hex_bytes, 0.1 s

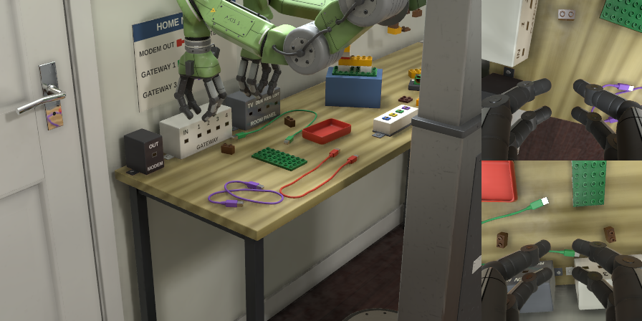R 35 616 1772, 0 100 0, -71 0 -71, 23, tips 18 -20 146, 18 20 146, -18 20 146, -18 -20 146. L -105 608 1607, 0 100 0, 89 0 -46, 24, tips 18 20 146, 18 -20 147, -18 -20 147, -18 20 147. Base. Camera 756, -1 42 91, 100 2 0

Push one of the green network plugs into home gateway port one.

8087FA7FC800800800D0280080080080080080080080080080080080080380A7FA800800800CE58008008008008008008008008008008008007FB7FE7FF
